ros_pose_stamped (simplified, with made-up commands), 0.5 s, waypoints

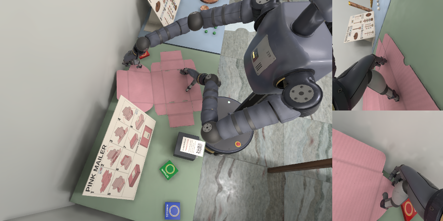R 708 -220 47, -10 3 -99, 96 -26 -11, 27, tips 16 15 107, 17 71 107, 6 43 74, -10 40 66, -22 39 60. L 383 -122 14, 58 1 -81, -6 100 -4, 96, tips 14 15 122, 20 -106 124, 4 -106 125, -12 -107 122, -28 -104 102. Base. Camera 547 470 973, -3 -38 -92, -100 6 1
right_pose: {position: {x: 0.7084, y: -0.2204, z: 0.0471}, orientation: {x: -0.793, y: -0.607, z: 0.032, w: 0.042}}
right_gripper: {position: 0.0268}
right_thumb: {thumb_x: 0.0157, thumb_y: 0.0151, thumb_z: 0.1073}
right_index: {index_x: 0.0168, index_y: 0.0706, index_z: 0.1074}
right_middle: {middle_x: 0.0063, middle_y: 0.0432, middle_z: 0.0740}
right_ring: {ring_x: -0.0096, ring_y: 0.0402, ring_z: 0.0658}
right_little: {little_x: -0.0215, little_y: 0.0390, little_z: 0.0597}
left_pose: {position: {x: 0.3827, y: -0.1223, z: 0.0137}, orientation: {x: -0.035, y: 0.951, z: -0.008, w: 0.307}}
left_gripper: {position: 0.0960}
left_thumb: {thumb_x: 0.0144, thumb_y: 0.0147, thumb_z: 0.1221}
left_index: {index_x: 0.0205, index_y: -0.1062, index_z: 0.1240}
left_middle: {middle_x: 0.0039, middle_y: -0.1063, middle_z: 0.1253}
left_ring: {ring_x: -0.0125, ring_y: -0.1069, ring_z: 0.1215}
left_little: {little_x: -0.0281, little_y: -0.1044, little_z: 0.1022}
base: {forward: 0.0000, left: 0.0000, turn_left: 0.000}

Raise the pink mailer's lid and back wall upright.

right_pose: {position: {x: 0.7115, y: -0.2195, z: 0.0143}, orientation: {x: -0.789, y: -0.607, z: 0.058, w: 0.076}}
right_gripper: {position: 0.0378}
right_thumb: {thumb_x: 0.0149, thumb_y: 0.0093, thumb_z: 0.1159}
right_index: {index_x: 0.0148, index_y: 0.0813, index_z: 0.1204}
right_middle: {middle_x: 0.0063, middle_y: 0.0432, middle_z: 0.0734}
right_ring: {ring_x: -0.0097, ring_y: 0.0402, ring_z: 0.0651}
right_little: {little_x: -0.0214, little_y: 0.0390, little_z: 0.0598}
left_pose: {position: {x: 0.3833, y: -0.1187, z: -0.0060}, orientation: {x: -0.025, y: 0.953, z: 0.007, w: 0.300}}
left_gripper: {position: 0.0898}
left_thumb: {thumb_x: 0.0242, thumb_y: -0.0079, thumb_z: 0.1273}
left_index: {index_x: 0.0301, index_y: -0.0906, index_z: 0.1280}
left_middle: {middle_x: 0.0040, middle_y: -0.1062, middle_z: 0.1253}
